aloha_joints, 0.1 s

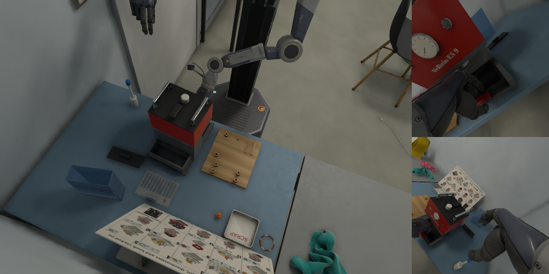R joints 69 46 -46 120 59 -89 -2, 460 -273 421, 24 9 -97, 91 33 26, 70, tips 15 4 124, 24 89 125, 7 89 125, -10 40 66, -21 39 59. L joints -9 30 -65 55 -24 -53 83, 508 -80 41, 20 -2 -98, -98 7 -20, 29, tips 15 -25 125, 23 -69 125, 6 -69 125, -10 -41 61, -22 -39 57. Torso joints 728. Base. Camera 1129 193 1068, -45 -16 -88, -39 92 4
[-0.164, 0.519, -1.136, 0.956, -0.416, -0.920, 1.456, 0.30, 0.015, -0.025, 0.125, 0.023, -0.069, 0.125, 0.006, -0.069, 0.125, -0.010, -0.041, 0.061, -0.022, -0.039, 0.057, 1.202, 0.811, -0.809, 2.096, 1.030, -1.552, -0.033, 0.73, 0.015, 0.004, 0.124, 0.024, 0.089, 0.125, 0.007, 0.089, 0.125, -0.010, 0.040, 0.066, -0.021, 0.039, 0.059, 0.728, 0.000, 0.000, 0.000]

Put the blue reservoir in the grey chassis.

[-0.149, 0.490, -1.158, 0.982, -0.529, -0.928, 1.529, 0.30, 0.014, -0.024, 0.125, 0.024, -0.069, 0.125, 0.007, -0.069, 0.125, -0.010, -0.042, 0.065, -0.021, -0.039, 0.059, 1.202, 0.811, -0.809, 2.096, 1.030, -1.553, -0.033, 0.74, 0.015, 0.004, 0.124, 0.024, 0.089, 0.125, 0.006, 0.089, 0.125, -0.010, 0.040, 0.066, -0.021, 0.039, 0.059, 0.728, 0.000, 0.000, 0.000]
